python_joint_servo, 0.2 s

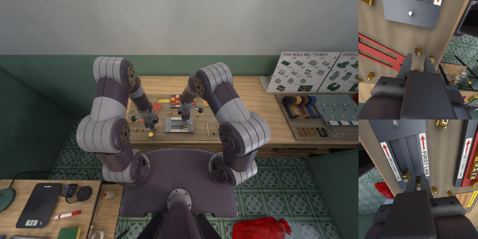R joints -25 24 42 91 -1 23 -64, 392 -37 80, 1 0 -100, 100 0 1, 15. L joints -3 21 40 112 0 7 -88, 341 173 68, 0 0 -100, -100 1 0, 34. Torso joints 737. Base. Head 0 62. Camera 7 1 794, 47 0 -88, 0 -100 0
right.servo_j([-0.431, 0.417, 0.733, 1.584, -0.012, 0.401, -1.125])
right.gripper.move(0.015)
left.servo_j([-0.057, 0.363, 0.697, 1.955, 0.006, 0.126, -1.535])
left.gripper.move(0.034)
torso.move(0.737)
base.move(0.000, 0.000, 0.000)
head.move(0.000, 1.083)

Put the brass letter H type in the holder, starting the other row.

right.servo_j([-0.424, 0.460, 0.726, 1.552, 0.016, 0.422, -1.157])
right.gripper.move(0.009)
left.servo_j([-0.057, 0.364, 0.696, 1.954, 0.007, 0.127, -1.536])
head.move(0.001, 1.080)
